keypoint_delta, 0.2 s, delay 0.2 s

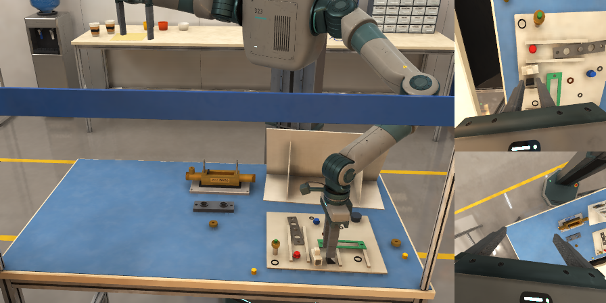R -339 370 1705, 0 100 0, 83 0 -55, 128. L 288 834 1030, -1 100 0, -4 0 100, 32. Base. Camera 889, 0 45 89, 100 0 0

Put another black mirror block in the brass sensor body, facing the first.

R500500500 L500500500501500486500500514 B500500500
